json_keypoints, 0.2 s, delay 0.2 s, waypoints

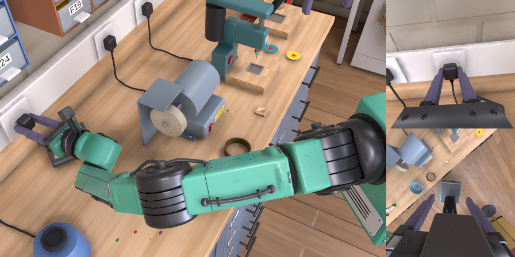R 388 33 414, 0 0 -100, 0 -100 0, 80. L 498 696 150, 70 70 -11, 70 -71 -1, 33. Camera -245 511 866, 64 -19 -75, -29 -96 0
{"right": {"points": [387.7, 33.5, 533.6, 387.8, 83.5, 413.6, 387.7, -16.5, 413.6]}, "left": {"points": [413.6, 611.6, 163.3, 516.9, 676.9, 149.5, 479.6, 714.5, 150.0]}}

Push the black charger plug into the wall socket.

{"right": {"points": [389.9, 35.1, 532.9, 389.8, 85.0, 412.8, 389.7, -15.0, 412.9]}, "left": {"points": [424.0, 622.1, 164.6, 523.7, 691.2, 152.5, 493.2, 721.7, 152.7]}}
